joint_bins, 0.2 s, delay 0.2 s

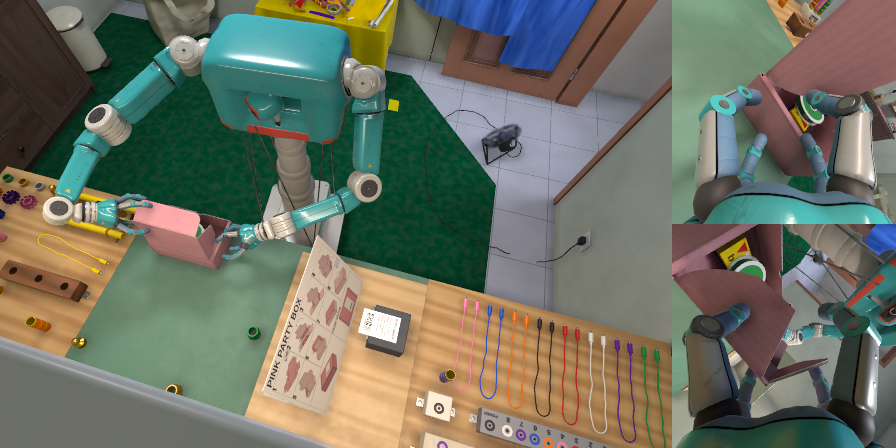R joints 62 49 -50 41 -54 111 76, 494 -319 210, -41 73 -55, -18 53 83, 95, tips 0 -54 123, 54 0 123, 0 54 123, -53 0 124. L joints 41 16 -54 78 -106 24 -36, 494 -93 86, 32 -87 -37, 12 -35 93, 65, tips 0 39 123, 39 0 123, 0 -39 123, -38 0 123. Torso joints 475. Base. Camera 957 350 1253, -46 -8 -88, -19 98 1

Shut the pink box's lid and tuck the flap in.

112 142 136 160 130 106 127 189 128 128 128 128 128 128 128 128 128 128 128 128 130 128 127 126 137 130 120 133 128 128 128 128 128 128 128 128 128 127 128 128 128 128 128 128
